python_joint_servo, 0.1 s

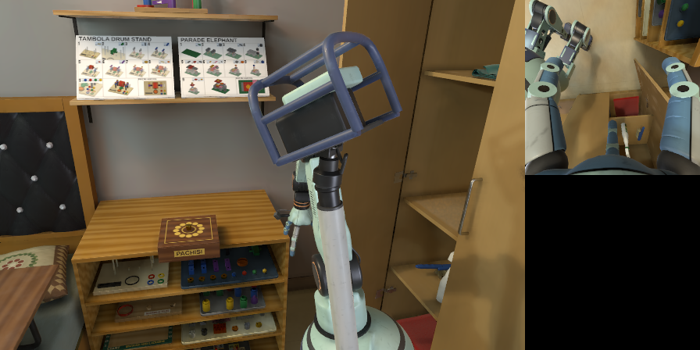R joints 64 1 131 14 43 21, 136 -298 124, 0 -2 -100, -8 -100 2, 142, tips 0 -82 147, 71 41 147, -71 41 147. Torso joints 169. Base. Camera -113 874 858, 30 -88 -36, -94 -33 1
arm.servo_j([1.116, 0.016, 2.287, 0.245, 0.751, 0.366])
arm.gripper.move(0.142)
arm.move_thumb(0.000, -0.082, 0.147)
arm.move_index(0.071, 0.041, 0.147)
arm.move_middle(-0.071, 0.041, 0.147)
torso.move(0.169)
base.move(0.000, 0.000, 0.000)

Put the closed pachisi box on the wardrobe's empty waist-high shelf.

arm.servo_j([1.064, -0.005, 2.323, 0.300, 0.658, 0.391])
